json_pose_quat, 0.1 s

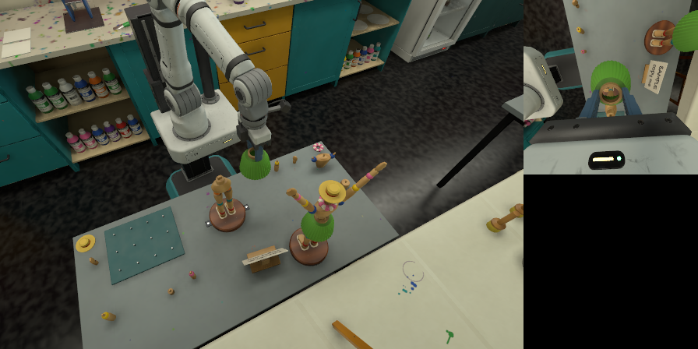R 481 76 1060, 0 1 -100, 100 -7 0, 40. Base. Camera 924 -171 1662, -49 30 -82, 51 86 1
{"arm": {"position": [0.481, 0.076, 1.060], "rotation": [0.005, -0.731, -0.682, -0.002], "gripper": 0.040}, "base": [0.000, 0.000, 0.000]}

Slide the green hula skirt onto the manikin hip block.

{"arm": {"position": [0.472, 0.025, 1.088], "rotation": [0.003, -0.731, -0.682, 0.002], "gripper": 0.030}}
